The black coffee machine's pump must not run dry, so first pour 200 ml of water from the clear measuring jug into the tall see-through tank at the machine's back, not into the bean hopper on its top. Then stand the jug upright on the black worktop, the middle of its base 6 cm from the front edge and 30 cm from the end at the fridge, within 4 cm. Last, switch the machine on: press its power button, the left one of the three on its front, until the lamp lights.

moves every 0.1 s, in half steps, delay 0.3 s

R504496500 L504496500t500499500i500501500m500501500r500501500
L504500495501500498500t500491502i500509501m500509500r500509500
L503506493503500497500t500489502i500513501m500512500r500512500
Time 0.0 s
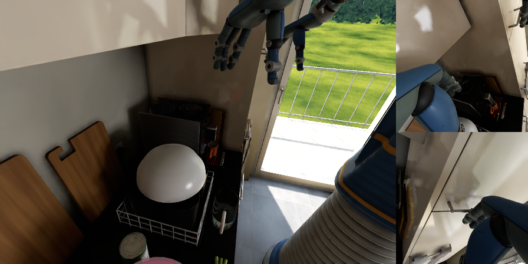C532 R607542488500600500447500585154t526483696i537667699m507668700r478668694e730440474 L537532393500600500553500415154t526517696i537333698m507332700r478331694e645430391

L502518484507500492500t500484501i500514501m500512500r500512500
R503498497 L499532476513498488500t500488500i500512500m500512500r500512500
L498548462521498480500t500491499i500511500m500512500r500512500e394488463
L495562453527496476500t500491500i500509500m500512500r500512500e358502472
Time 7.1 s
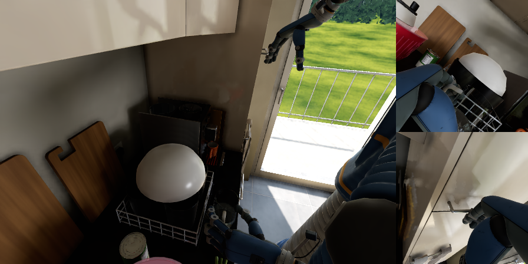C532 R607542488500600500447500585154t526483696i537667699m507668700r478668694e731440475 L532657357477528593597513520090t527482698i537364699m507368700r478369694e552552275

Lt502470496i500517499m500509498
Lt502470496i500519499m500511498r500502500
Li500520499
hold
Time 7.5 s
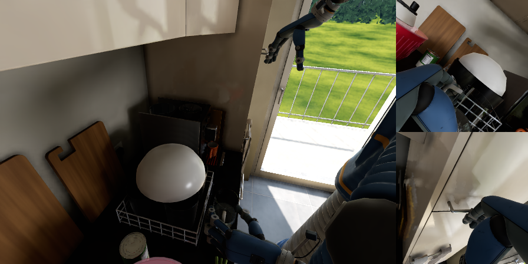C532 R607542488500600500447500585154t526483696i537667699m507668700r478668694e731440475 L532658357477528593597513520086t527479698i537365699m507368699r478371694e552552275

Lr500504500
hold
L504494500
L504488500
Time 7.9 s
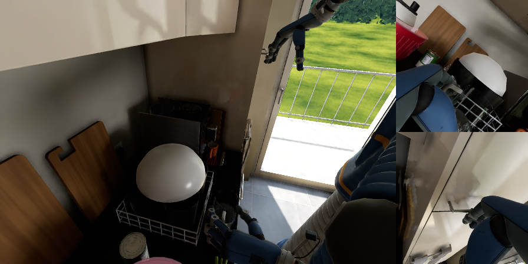C532 R607542488500600500447500585154t526483696i537667699m507668700r478668694e731440475 L532658357477528593597513520086t527479698i537365700m507368699r478372694e552552275

L504476500
L504458500
L504438502
L503416503
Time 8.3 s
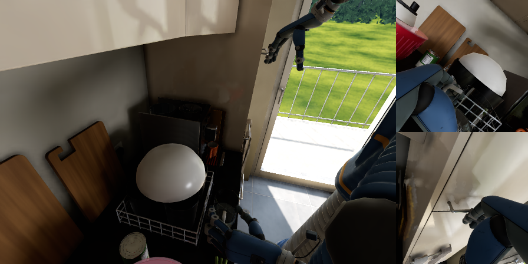C532 R607542488500600500447500585154t526483696i537667699m507668700r478668694e731440475 L532657357477528593597513520086t526479698i537366700m507369699r478373694e552551275

L503400508502504501500
L500386517502508501500
L496378531504512502500
L493374545503516503500e464380572
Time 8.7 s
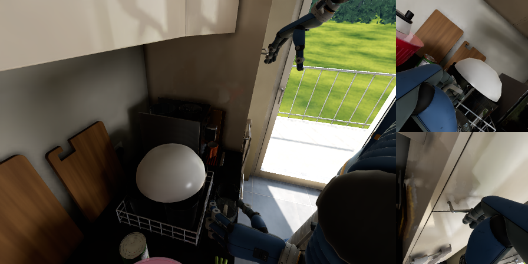C532 R607542488500600500447500585154t526483696i537667699m507668700r478668694e731440475 L532645357477529593597513521086t526479698i537366700m507369699r478373694e547539280

L493374555503516503500e475382572
L494376562504516502500
L495380565504516502500
L495380565506516502500
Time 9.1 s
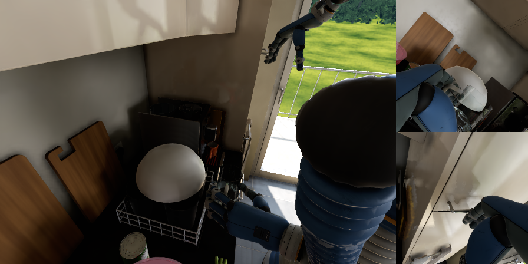C532 R607542488500600500447500585154t526483696i537667699m507668700r478668694e731440475 L531624364484530594598513513086t526479698i537366700m507369699r478373694e540517293

L495380565505516504500
L493380564506516502500e522380574
L489382565503514503500
L478388569500510504500
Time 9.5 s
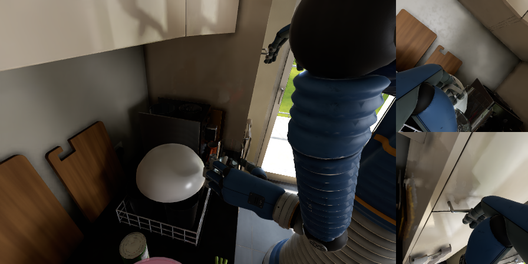C532 R607542488500600500447500585154t526483696i537667699m507668700r478668694e731440475 L530603376492529595599512504086t526479698i537366700m507369699r478373694e539495309

L468396573498504506500
L451410579497498507500t504470496i499519499r500504499e543406595
L436424582494490509500e542424593
L421444582492484510500e534444581
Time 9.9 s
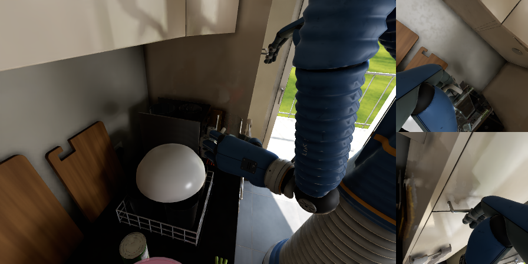C532 R607542488500600500447500585154t526483696i537667699m507668700r478668694e731440474 L527584388499530595599513497086t526479698i537366700m507369699r478373694e547471323

L413458581491478511500e528460554
L406470576488474513500r500502500
L405476574488470514500
L403478575488470514500
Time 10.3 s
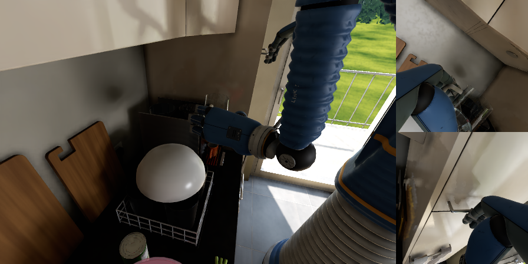C532 R607542488500600500447500585154t526483696i537667699m507668700r478668694e731439474 L513574403491534593598518503086t527479698i536366700m507369699r478374693e554458337

L404478576488470514500
L404480577487472512500
L404480577487472512500
L404482576486472514500e510514608
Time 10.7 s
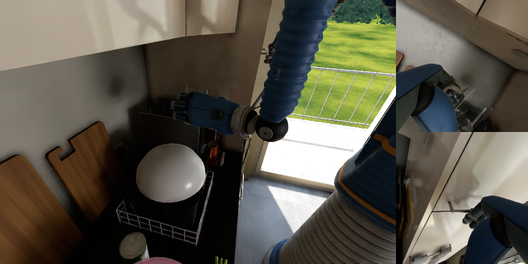C532 R607542488500600500447500585154t526483696i537667699m507668700r478668694e731439474 L494572417473540588595526518086t527479698i536366700m507369699r478374694e557455347

L405482574482472517500
L409486571477474519500
L415490565472476521500
L429496553469482522500
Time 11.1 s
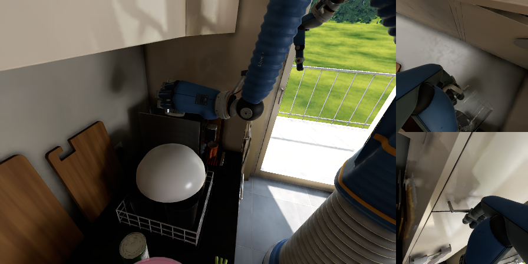C532 R607542488500600500447500585154t526483696i537667699m507668700r478668694e731439474 L476570430456544578589535530086t527479698i536366700m507369699r478374694e560455364

L441500543467486523500
L452504532468488521500t502469496
L459506527468490521500
L465508522468492521500
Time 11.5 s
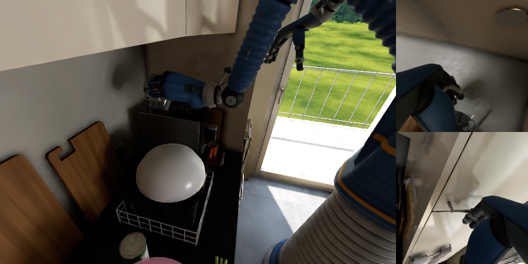C532 R607542488500600500447500585154t526483696i537667699m507668700r478668694e731439474 L461570441443551564580550532086t527479698i536366700m507369699r478374694e565459383

L466506521470494520500
L471506518474494517500
L475502514479494515500
L484502507485496511500
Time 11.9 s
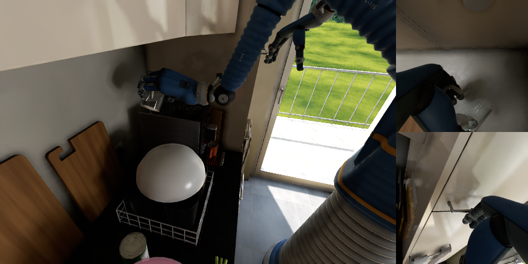C532 R607542488500600500447500585154t526483696i537667698m507668700r478668694e731439474 L454572445434554552572565524086t527480698i536366700m507369699r478374694e569466398

L490496503490496509500
Lt501469496m501510499
hold
L503494497499500502500
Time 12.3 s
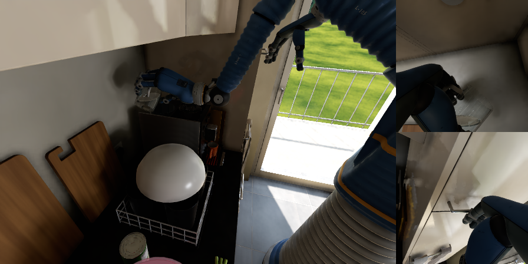C532 R607542488500600500447500585154t526483696i537667698m507668700r478668694e731439474 L449574447429555544567572518086t527480698i536366700m507369699r478374694e571471404

hold
hold
L513504499492500503500
L520514499486500507500
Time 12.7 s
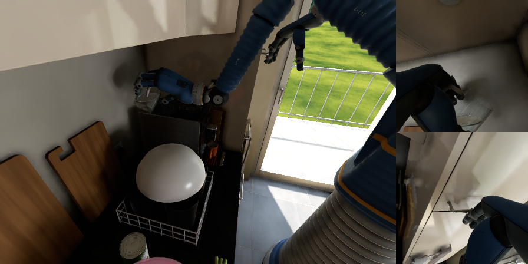C532 R607542488500600500447500585154t526483696i537667699m507668700r478668694e731439474 L449574447428554543566573518086t527480698i536366700m507369700r478374694e571471405

L521518502477500510500
L514512503472500515500
L509506506468500515500
L507504505468500515500
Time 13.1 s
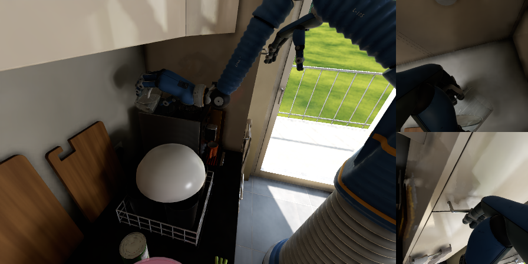C532 R607542488500600500447500585154t526483696i537667699m507668700r478668694e731439474 L451577447427555540564576513086t527480698i536366700m507369700r478374694e572474409

L507502505468500515500
L509502506471500514500
L509502506473498513500
L509502506478498511500
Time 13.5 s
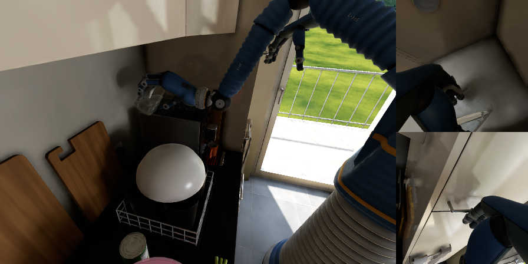C532 R607542488500600500447500585154t526483696i537667699m507668700r478668694e731439474 L451579448422555529557582497086t527480698i536366700m507369700r478374694e577478416

L509498506484500508500
L507494503486500507500t500469495r501501500
L506494500489500506500
L506494502490500504500
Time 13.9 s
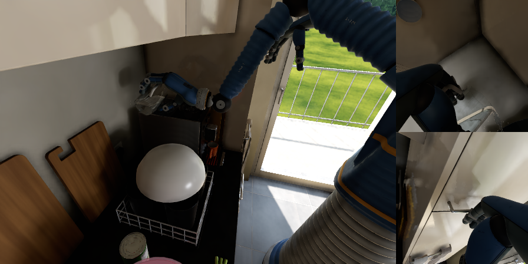C532 R607542488500600500447500585154t526483696i537667698m507668700r478668694e731439474 L452580449418553521552584486086t527480698i536366700m507370700r478374694e581482422

L506494502491500505500
L507492505490500504500
L507494503489500506500
L507494503489500506500
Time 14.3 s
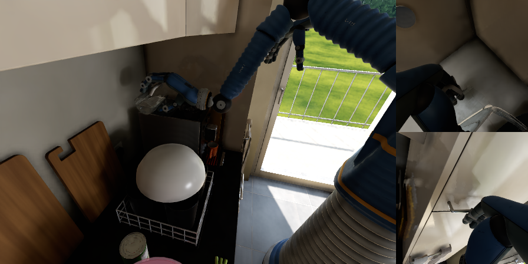C532 R607542488500600500447500585154t526483696i537667699m507668700r478668694e731439474 L452580449417552518549585480086t526480698i537367700m507369700r478374694e582484424

L507494503489500506500
L507494503491500505500
hold
L504494500497500501500
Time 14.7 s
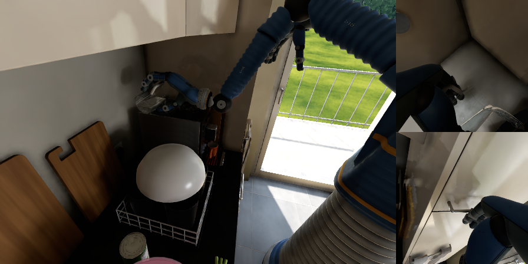C532 R607542488500600500447500585154t526483696i537667699m507668700r478668694e731439474 L452580450415551514546585474086t526480698i537367700m507369700r478374694e584485426

hold
L504494500
hold
L505494498502500501500
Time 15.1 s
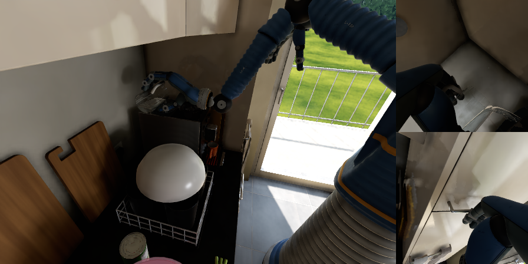C532 R607542488500600500447500585154t526483696i537667699m507668700r478668694e731439474 L452580450414550513545585472086t526480698i537367700m507369700r478374694e585486427

L502494494510500496500
L500492489521500491500
L498490484531500487500
L497488481537500483500e459486462
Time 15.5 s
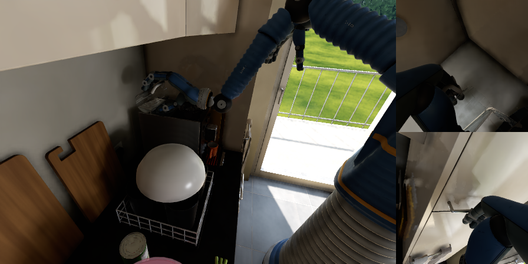C532 R607542488500600500447500585154t526483696i537667699m507668700r478668694e731439474 L452580450415550514546585473086t526480698i537367700m507369700r478374694e585485427

L498486484540500482500
L499482487540500482500
L500484489540500482500
L501482492540502482500
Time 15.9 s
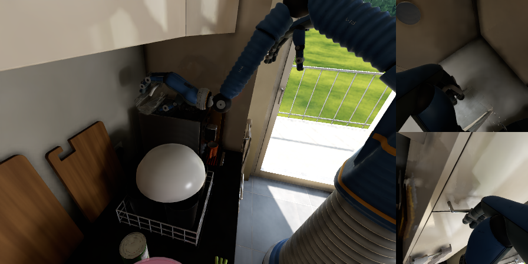C532 R606542488500600500447500585154t526483696i537667699m507668700r478668694e731439474 L451579448420554525554584491086t526480698i537367700m507369700r478374694e579481420

L501474492539500484500t502469496i500518499r500502500
L502464494536500485500
L502464494531500487500
L505476498523502490500
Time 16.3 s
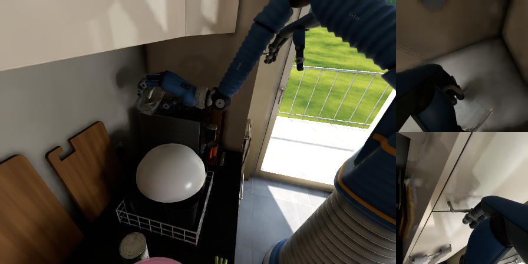C532 R607542488500600500447500585154t526483696i537667698m507668700r478668694e731439474 L451577447426555539563577511086t526480698i537367700m507369700r478373694e573475410

L505488498513502495500
L504494500505500498500
hold
hold
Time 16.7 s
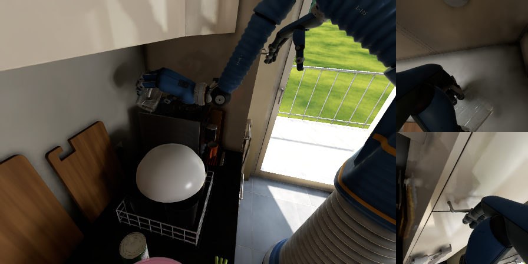C532 R607542488500600500447500585154t526483696i537667699m507668700r478668694e731439474 L451573447430553548568569523086t526480698i537366700m507369700r478373694e570470403

hold
hold
hold
L503494497
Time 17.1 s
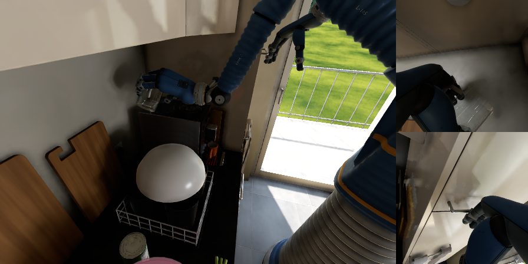C532 R607542488500600500447500585154t526483696i537667698m507668700r478668694e731439474 L451573448430554548569569524086t526480698i537366700m507369700r478373694e570470403

L503492497
hold
L505492498
Lt503469496m500510498
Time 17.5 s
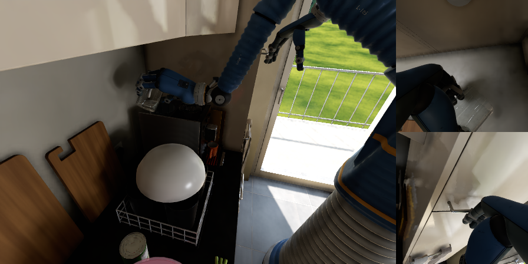C532 R607542488500600500447500585154t526483696i537667699m507668700r478668694e731439474 L451573447430553548569569524086t526480698i537366700m507369700r478373694e570470403

hold
hold
hold
hold
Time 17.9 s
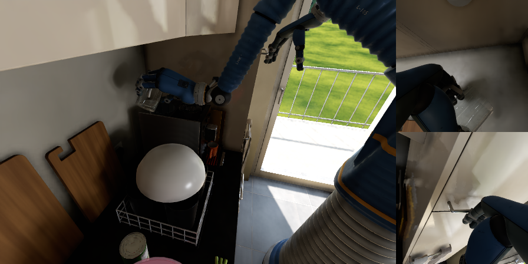C532 R607542488500600500447500585154t526483696i537667698m507668700r478668694e731439474 L451573447430553548569569524086t527480698i537366700m507369700r478374694e570469402

hold
hold
hold
hold
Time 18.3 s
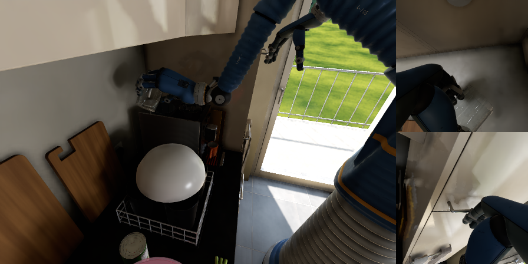C532 R607542488500600500447500585154t526483696i537667699m507668700r478668694e731439474 L451573447430553548569569524086t527480698i537366700m507369700r478374694e570469402

hold
hold
hold
hold
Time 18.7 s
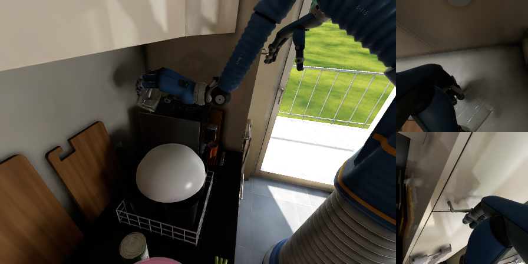C532 R607542488500600500447500585154t526483696i537667699m507668700r478668694e731439474 L451573447430553548569569524086t527480698i537366700m507369700r478374694e570469402

hold
hold
hold
hold
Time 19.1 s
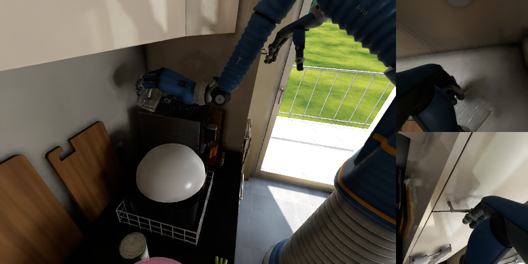C532 R607542488500600500447500585154t526483696i537667699m507668700r478668694e731439474 L451573447430553548569569524086t527480698i537366700m507369700r478374694e570469402

hold
hold
L508494497503500499500
L513492495507500499500
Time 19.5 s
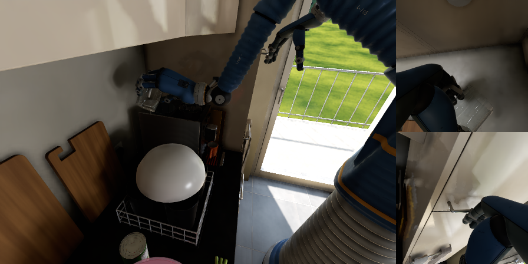C532 R607542488500600500447500585154t526483696i537667699m507668700r478668694e731439474 L451573447430553548569569524086t527480698i537366700m507369700r478374694e570469402

L523490490514498497500
L533486488519496495500
L545484484527494492500
L553482481535494488500
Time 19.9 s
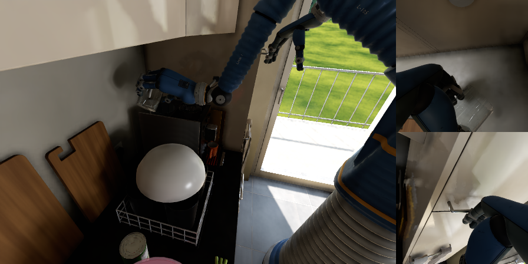C532 R607542488500600500447500585154t526483696i537667698m507668700r478668694e731439474 L452573447431552549569567526086t527480698i537366700m507369700r478374694e570468401

L562482475539492488500
L570484472541490489500
L584488463539486490500
L600492456536482491500
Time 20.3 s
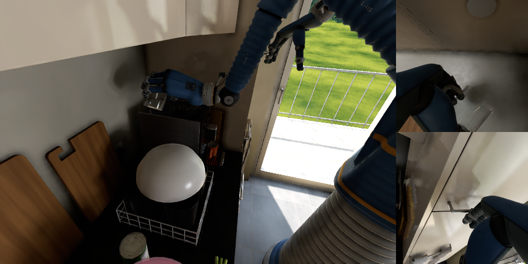C532 R607542488500600500447500585154t526483696i537667699m507668700r478668694e731439474 L461570444431546556572556542086t527480698i537366700m507369700r478374694e568464395

L614498449531480493500
L619504447526478495500e503504510
L620508443521476496500e503510519
L618508444519474497500
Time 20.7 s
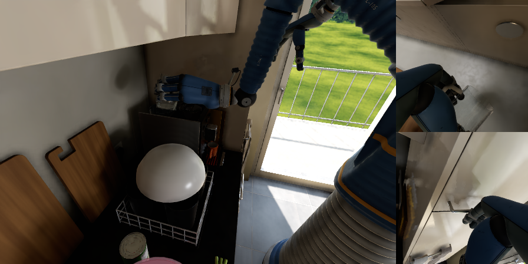C532 R607542488500600500447500585154t526483696i537667699m507668700r478668694e731439474 L477569437427538557569541560086t527480698i537366700m507369700r478374694e568461391

L618508444519474497500
L616510443519474497500
L616514443519476497500e514524545
L616520443519478497500e552518579
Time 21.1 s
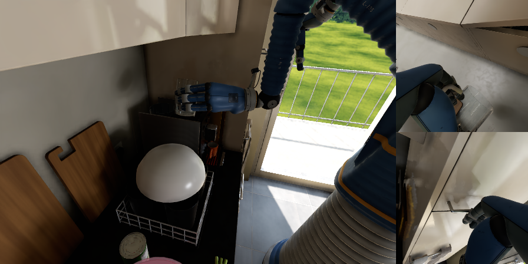C532 R607542488500600500447500585154t526483696i537667699m507668700r478668694e731439474 L497570426419533549558531575086t527480698i537366700m507369700r478374694e570462394

L614532447516482498500e567528601
L611546450514484497500e569540606
L600568456512488498500e552568605
L585586461510492497500e532594597
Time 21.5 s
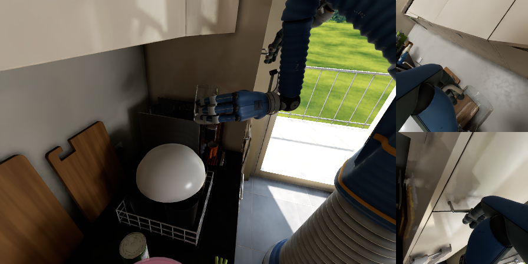C532 R607542488501600500447500585154t526483696i537667698m507668700r478668694e730439474 L516573416413529540547520586086t527480698i537366700m507369700r478374694e576464405

L570602466505498498500
L557612471502504496500e520632588
L548618478499510497500e538642591
L544620483499512497500e540646581
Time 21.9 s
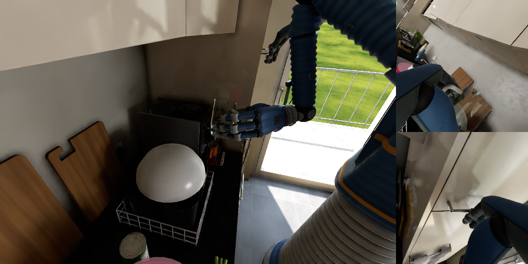C532 R607542488500600500447500585154t526483696i537667698m507668700r478668694e730440474 L532587409411526537542514590086t527480698i537366700m507369700r478374694e583480422

L542620487499512497500
R506496500 L539620484500510496500
L536622485500510496500
L534620486500510496500
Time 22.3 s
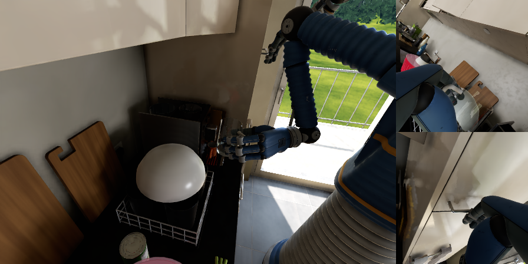C532 R607542488500600500448500585154t526483696i537667699m507668700r478668694e730439474 L539608406414526544548514587086t527480698i537366700m507369700r478374694e590507437

L528618490497508497500
L520616493497506497500
L513612495
L508602497
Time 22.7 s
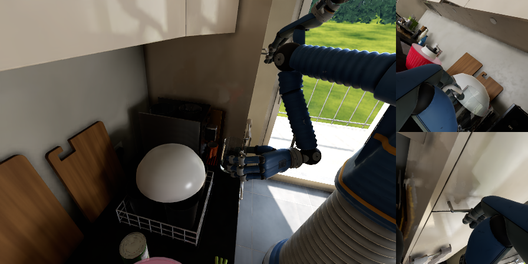C532 R607542488500600500447500585154t526483696i537667699m507668700r478668694e730439474 L545630404417526549554514583086t527480698i537366700m507369700r478374694e593535441

L505584498500500496500
L504564500
L503544497
L503528497
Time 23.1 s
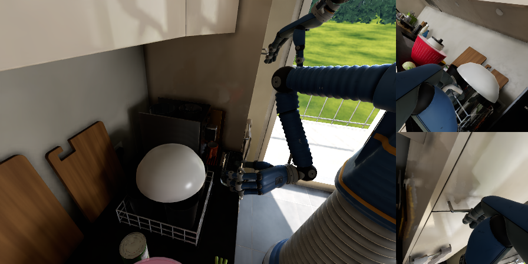C532 R607542488500600500447500585154t526483696i537667699m507668700r478668694e730439474 L546650404417526550555514583086t527480698i537366700m507369700r478374694e595554439

hold
L504502500
hold
hold
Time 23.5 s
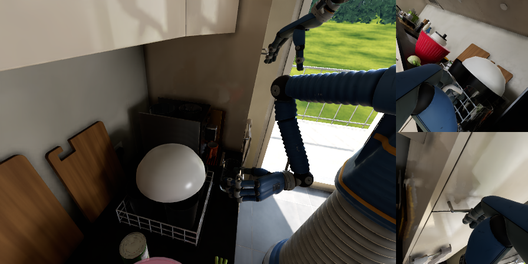C532 R607542488500600500447500585154t526483696i537667699m507668700r478668694e730439474 L546657403418527550555514583086t527480698i537366700m507369700r478374694e595559438

hold
L503496499
L502498501
hold
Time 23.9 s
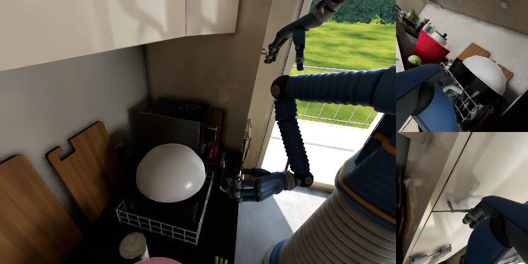C532 R607542488500600500447500585154t526483696i537667699m507668700r478668694e730439474 L546657404418528550555513583086t527480698i537366700m507369700r478374694e595559438

hold
hold
hold
Lt502478498i500513499m500507499r500501500
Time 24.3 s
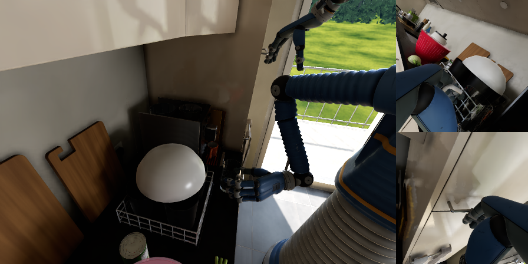C532 R607542488500600500447500585154t526483696i537667699m507668700r478668694e730439474 L546657404418527550555513583086t527480698i537366700m507369700r478374694e595559438

Lt501494500i500504500m500502500
Lt500501500i500499500m500499500r500499500
Lt500502500i500498500m500497500r500497500
Lt499502500i500496500m500496500r500496500
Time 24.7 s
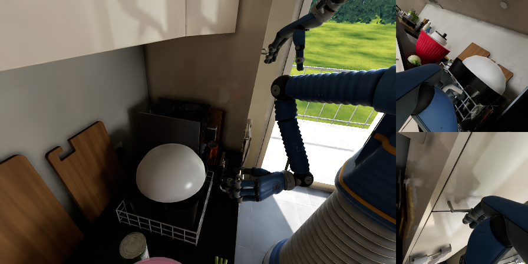C532 R607542488500600500447500585154t526483696i537667699m507668700r478668694e730439474 L546657404418528550555514583087t527481698i537366700m507369700r478374694e595559438

Lt499504500i500495500m500495500r500494500
Lt499513500i500489500m500490500r500485500
L503496499t499510500i500493500
Li500498500
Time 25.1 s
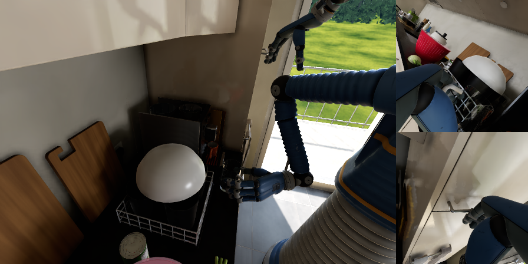C532 R607542488500600500447500585154t526483696i537667699m507668700r478668694e730439474 L546657404418528550555513583094t527484698i537362700m507365700r478370694e595559438

Lt500501500
hold
hold
hold
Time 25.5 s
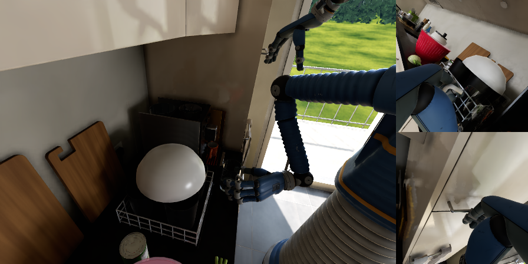C532 R607542488500600500447500585154t526483696i537667699m507668700r478668694e730439474 L546657404418528550555513583111t526494698i537356700m507357700r478356694e595559438

hold
L503488499
L503478499
L503458499
